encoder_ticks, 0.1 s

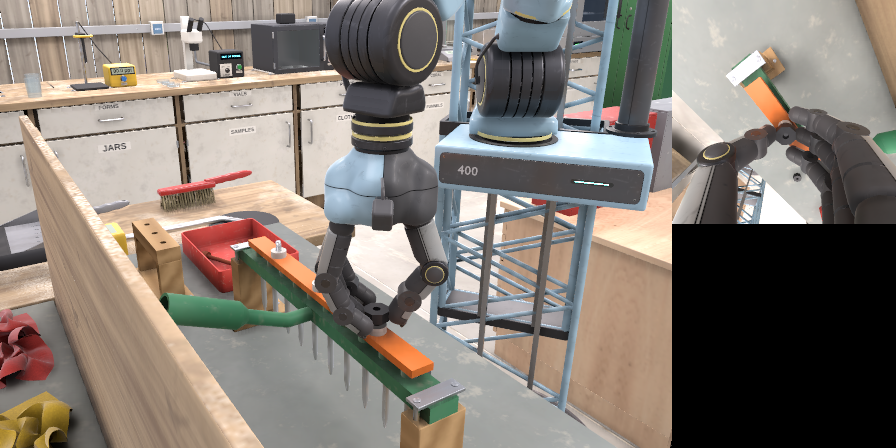R joints -20 30 -31 111 22 44 49, 664 -47 178, 0 0 -100, 30 -95 0, 22, tips 0 -21 175, 30 15 176, 0 24 178, -30 14 176. Torso joints 523. Camera 1210 144 495, -85 -38 -36, -40 92 -1
1823,2393,1698,3310,2295,2554,2610,22,0,-21,175,30,15,176,0,24,178,-30,14,176,523

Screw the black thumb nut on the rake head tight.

1769,2411,1628,3308,2347,2569,2857,7,0,-12,171,30,14,176,0,13,175,-30,13,176,524
